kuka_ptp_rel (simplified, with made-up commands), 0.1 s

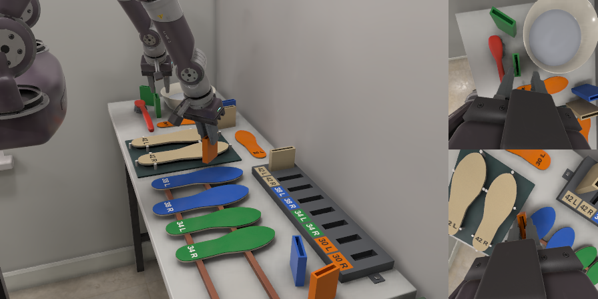R joints -20 29 57 69 47 10 -67, 483 -4 104, 26 23 -94, 66 -75 0, 15. L joints 20 17 79 52 -53 25 98, 440 406 108, 13 40 -91, 94 -33 -1, 38. Torso joints 801. Base. Camera 175 -990 598, 30 84 -46, 94 -33 0

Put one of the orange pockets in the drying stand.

R: PTP_REL {A1 3.01, A2 0.52, A3 -0.52, A4 -0.30, A5 -0.70, A6 0.34, A7 0.24}
R: GRIP(11.1)
L: PTP_REL {A1 -0.66, A2 0.66, A3 1.64, A4 -2.49, A5 -1.24, A6 2.13, A7 4.84}
